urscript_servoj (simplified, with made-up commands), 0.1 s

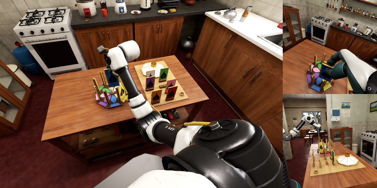R joints 33 4 103 10 -89 27, 593 -218 1100, 19 34 -92, 95 -29 8, 0, tips 15 38 124, 24 53 125, 7 52 125, -10 42 56, -22 41 51. Torso joints 444. Base. Head -35 50. Camera 56 -48 1542, 52 -37 -77, -58 -82 0
servoj([0.5715, 0.0755, 1.7972, 0.1711, -1.5510, 0.4726])
rq_move(255)
set_thumb([0.015, 0.038, 0.124])
set_index([0.024, 0.053, 0.125])
set_middle([0.007, 0.052, 0.125])
set_ring([-0.010, 0.042, 0.056])
set_little([-0.022, 0.041, 0.051])
set_torso([0.444])
set_base([0.000, 0.000, 0.0000])
set_head([-0.6151, 0.8736])

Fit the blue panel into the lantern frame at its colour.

servoj([0.5763, -0.0234, 1.8045, 0.0744, -1.5676, 0.4541])
set_thumb([0.017, 0.053, 0.118])
set_index([0.022, 0.046, 0.123])
set_middle([0.006, 0.044, 0.121])
set_little([-0.021, 0.040, 0.052])
set_base([0.000, 0.000, 0.0001])
